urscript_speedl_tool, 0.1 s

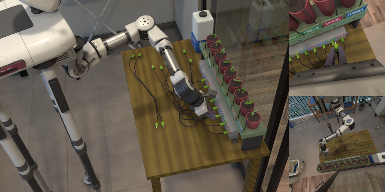R 190 1205 1015, 56 83 1, 3 0 -100, 12. Base. Camera 1335, -7 72 69, 100 10 0

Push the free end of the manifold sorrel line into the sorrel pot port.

speedl(in_tool([0.077, 0.035, 0.096, 0.27, -0.02, -0.41]), a=5)
rq_move(255)
set_base([0.000, 0.000, 0.00])
